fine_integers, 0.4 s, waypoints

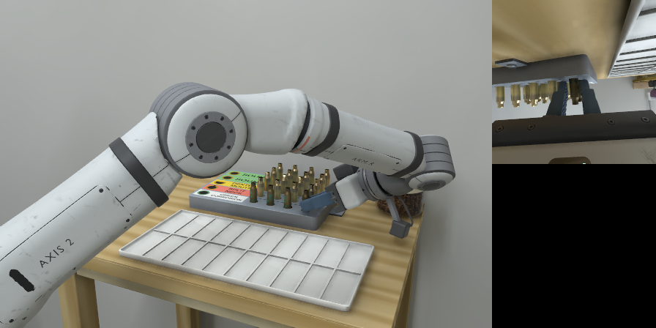R 666 145 43, -38 78 -50, -90 -44 0, 19. Camera 208 -501 355, 43 86 -29, 89 -45 0
66644,14452,4296,-19820,12417,11465,1932

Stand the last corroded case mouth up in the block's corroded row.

67228,13642,9044,-24159,9249,8560,1932
